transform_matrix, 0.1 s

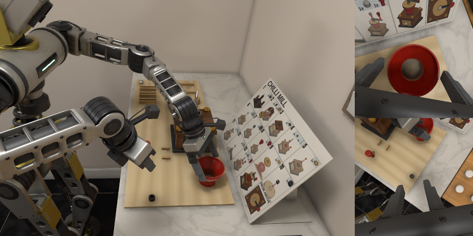R 433 -220 224, 27 38 -88, 82 -58 0, 38. L 611 -64 80, 44 -16 -88, -34 -94 0, 110. Camera 531 -693 706, -4 81 -58, 99 9 6
right matrix: 0.512 0.816 0.269 0.433 0.719 -0.578 0.385 -0.220 0.469 -0.004 -0.883 0.224; gripper: 0.038
left matrix: 0.829 -0.344 0.442 0.611 -0.304 -0.939 -0.161 -0.064 0.470 -0.001 -0.883 0.080; gripper: 0.110

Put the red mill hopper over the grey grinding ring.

right matrix: 0.512 0.816 0.268 0.433 0.720 -0.578 0.385 -0.220 0.469 -0.004 -0.883 0.224
left matrix: 0.828 -0.345 0.443 0.611 -0.304 -0.939 -0.162 -0.064 0.472 -0.001 -0.882 0.076
